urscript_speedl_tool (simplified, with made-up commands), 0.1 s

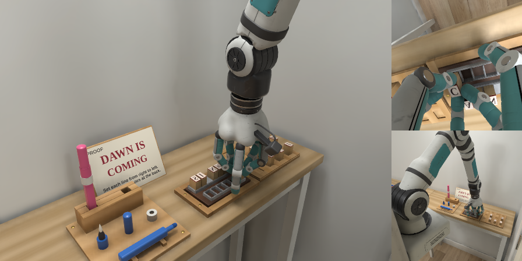R 97 372 559, 0 99 10, -86 -5 50, 13, tips 0 -14 146, 53 -17 152, 8 11 144, -9 14 146, -26 -8 146. Base. Camera 420, 0 45 89, 100 -1 0

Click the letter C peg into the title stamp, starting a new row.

speedl(in_tool([0.010, -0.005, 0.021, 0.00, 0.00, 0.00]), a=5)
rq_move(255)
set_thumb([0.000, 0.000, 0.000])
set_index([0.000, 0.000, 0.000])
set_middle([0.000, 0.000, 0.000])
set_ring([0.000, 0.000, 0.000])
set_little([0.000, 0.000, 0.000])
set_base([0.000, 0.000, 0.00])
